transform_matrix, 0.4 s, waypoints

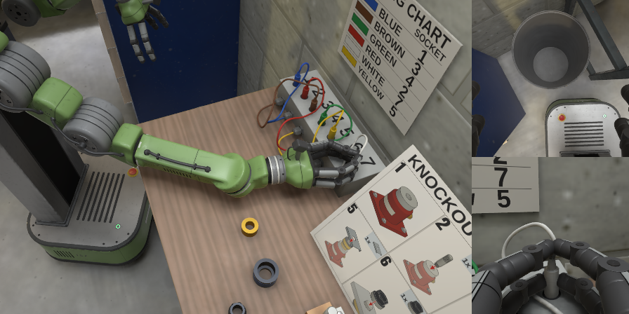R 853 -247 98, 97 23 4, 23 -97 2, 0, tips 18 -2 147, 18 8 148, -18 13 146, -18 -11 146. L 328 188 8, 34 -1 -94, -6 -100 -1, 126, tips 18 74 147, 18 -74 147, -18 -74 147, -18 74 147. Camera 633 -720 777, -3 56 -83, 100 8 2
right matrix: -0.040 0.229 0.973 0.853 0.014 -0.973 0.229 -0.247 0.999 0.023 0.036 0.098; gripper: 0.000; thumb: 0.018 -0.002 0.147; index: 0.018 0.008 0.148; middle: -0.018 0.013 0.146; ring: -0.018 -0.011 0.146
left matrix: 0.938 -0.061 0.342 0.328 -0.060 -0.998 -0.013 0.188 0.342 -0.009 -0.939 0.008; gripper: 0.126; thumb: 0.018 0.074 0.147; index: 0.018 -0.074 0.147; middle: -0.018 -0.074 0.147; ring: -0.018 0.074 0.147

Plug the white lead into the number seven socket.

right matrix: -0.045 0.228 0.973 0.853 0.014 -0.973 0.229 -0.247 0.999 0.024 0.041 0.098; gripper: 0.047; thumb: 0.018 -0.032 0.146; index: 0.018 0.035 0.146; middle: -0.018 0.035 0.147; ring: -0.018 -0.036 0.146
left matrix: 0.937 -0.062 0.343 0.328 -0.061 -0.998 -0.013 0.188 0.343 -0.008 -0.939 0.008
